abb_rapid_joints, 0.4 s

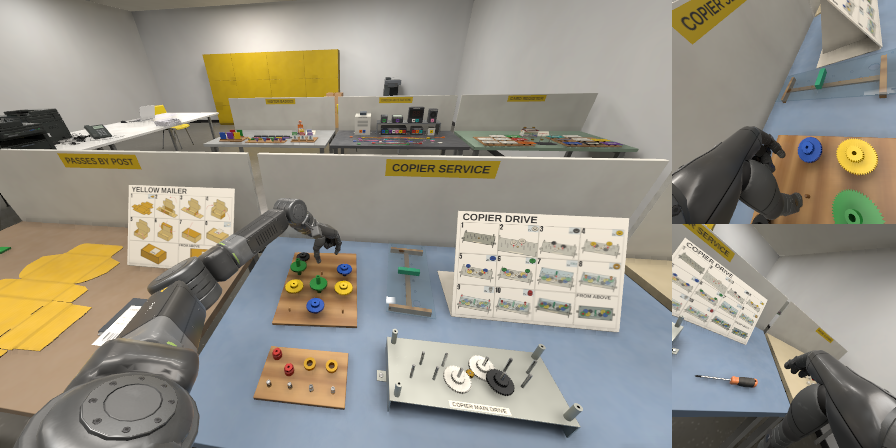R joints -31 63 45 131 57 -52 22, 406 -412 222, 42 2 -91, 91 5 42, 96, tips 15 -12 123, 21 106 124, 4 106 125, -13 107 122, -28 104 102. L joints 50 58 -35 67 77 -62 -21, 564 482 91, 0 -1 -100, -96 27 0, 36, tips 15 -12 125, 15 -82 125, 6 -44 74, -10 -40 66, -21 -39 59. Torso joints 294. Base. Head 38 30. Camera 82 56 608, 66 53 -53, 62 -79 -2
T_ROB_R: MoveAbsJ [-30.8,62.8,44.8,131.0,57.0,-52.1,22.0], vmax, fine, tool0;
T_ROB_R: g_MoveTo 96.0;
T_ROB_R: Set_thumb [15.0,-12.1,123.1];
T_ROB_R: Set_index [21.1,105.7,124.2];
T_ROB_R: Set_middle [4.0,106.3,125.3];
T_ROB_R: Set_ring [-12.5,106.7,121.6];
T_ROB_R: Set_little [-28.2,104.4,102.2];
T_ROB_L: MoveAbsJ [49.7,57.8,-35.2,67.2,76.6,-61.7,-20.8], vmax, fine, tool0;
T_ROB_L: g_MoveTo 35.8;
T_ROB_L: Set_thumb [15.1,-11.9,124.8];
T_ROB_L: Set_index [15.0,-81.6,125.4];
T_ROB_L: Set_middle [6.3,-43.8,73.9];
T_ROB_L: Set_ring [-9.9,-40.5,65.8];
T_ROB_L: Set_little [-21.1,-38.8,59.5];
Set_torso [294.5];
Set_base [0.0,0.0,0.0];
Set_head [38.0,29.9];

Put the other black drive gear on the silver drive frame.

T_ROB_R: Set_thumb [14.9,-12.0,123.1];
T_ROB_R: Set_ring [-12.6,106.7,121.6];
T_ROB_L: MoveAbsJ [54.6,56.3,-32.4,46.8,79.0,-62.1,-35.6], vmax, fine, tool0;
T_ROB_L: g_MoveTo 35.9;
T_ROB_L: Set_thumb [15.2,-11.6,124.8];
T_ROB_L: Set_index [15.0,-81.4,125.4];
T_ROB_L: Set_middle [6.3,-43.6,74.6];
T_ROB_L: Set_ring [-9.9,-40.6,65.8];
T_ROB_L: Set_little [-20.8,-38.7,59.5];
